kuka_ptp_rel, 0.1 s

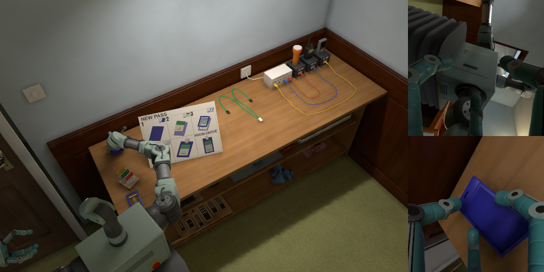R joints 72 32 -75 62 -152 64 29, 770 -306 48, 66 -10 -74, -73 11 -67, 55, tips 0 -30 144, 35 16 146, -35 15 146. L joints 18 94 -14 117 -32 92 -68, 277 260 334, -22 -96 -17, 66 -28 70, 71, tips 0 43 147, 38 -22 146, -37 -22 146. Torso joints 292. Base. Camera -643 65 1569, 54 -39 -75, -64 -76 -7

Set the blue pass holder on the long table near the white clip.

R: PTP_REL {A1 0.31, A2 0.15, A3 -0.02, A4 0.24, A5 0.12, A6 0.37, A7 -0.20}
R: GRIP(40.4)
L: GRIP(71.1)
